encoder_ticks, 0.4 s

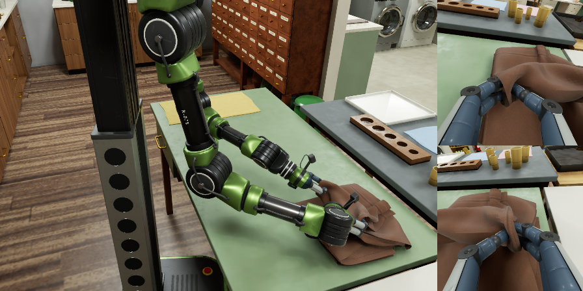R joints 25 7 77 65 -92 18, 600 -256 908, 74 35 -57, 41 -91 -2, 0, tips 0 -8 143, 12 8 145, -12 9 145. L joints -46 1 84 -33 -23 153, 545 -83 907, 80 18 -57, 25 -97 4, 0, tips 0 8 143, 12 -8 145, -12 -8 145. Torso joints 733. Base. Camera 136 -1063 1687, 5 85 -52, 100 -6 0
2330,2127,2928,2782,1001,2248,0,0,-8,143,12,8,145,-12,9,145,1527,2061,3001,1672,1785,3786,0,0,8,143,12,-8,145,-12,-8,145,733,0,0,2048

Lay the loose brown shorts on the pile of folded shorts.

2354,2100,2928,2754,985,2238,0,0,8,135,12,-5,139,-12,-4,139,1490,2047,2983,1620,1782,3881,0,0,-8,135,12,4,140,-12,4,139,733,0,0,2048
